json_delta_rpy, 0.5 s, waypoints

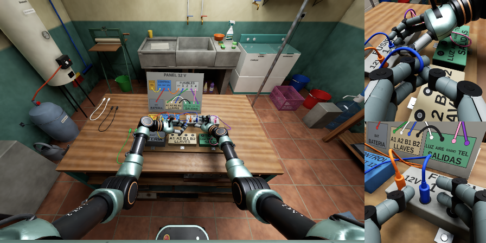R 743 -106 83, 82 46 -35, 48 -88 -1, 27, tips 0 -22 145, 12 22 146, -12 23 146. L 635 -15 135, 29 -85 -43, -96 -28 -10, 0, tips 0 -1 142, 12 -3 146, -12 0 145. Base. Head 0 48. Camera 134 0 747, 67 0 -74, 0 -100 0

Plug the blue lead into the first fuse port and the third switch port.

{"right": {"position": {"x": 2.3, "y": 1.8, "z": -1.6}, "rotation": {"roll": -0.2, "pitch": 0.1, "yaw": -0.1}, "grip": 0.13, "thumb": {"thumb_x": 0.0, "thumb_y": 6.3, "thumb_z": -0.1}, "index": {"index_x": 0.0, "index_y": -5.9, "index_z": 0.4}, "middle": {"middle_x": 0.0, "middle_y": -5.3, "middle_z": 0.4}}, "left": {"position": {"x": -0.8, "y": 0.0, "z": 0.6}, "rotation": {"roll": 0.0, "pitch": -0.1, "yaw": 0.0}, "thumb": {"thumb_x": 0.0, "thumb_y": -0.3, "thumb_z": 0.2}, "index": {"index_x": 0.0, "index_y": 4.3, "index_z": -2.4}, "middle": {"middle_x": 0.0, "middle_y": 2.4, "middle_z": -1.7}}, "base": {"forward": 0.0, "left": 0.1, "turn_left": 0.0}}
